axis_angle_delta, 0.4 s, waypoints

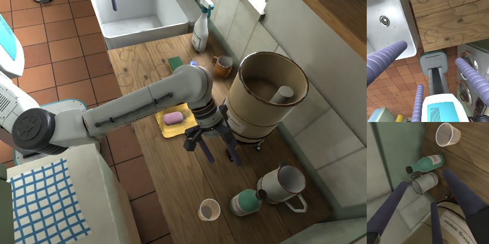R 702 -771 260, 30 -61 -73, -84 19 -51, 86. L 557 -9 294, 0 0 -100, 0 -100 0, 116. Camera 445 -912 849, 26 42 -87, 92 -38 9

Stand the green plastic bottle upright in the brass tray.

right position: 3.2 -9.6 0.1; rotation: -0.55 0.06 0.83 26.4
left position: 0.0 0.0 0.0
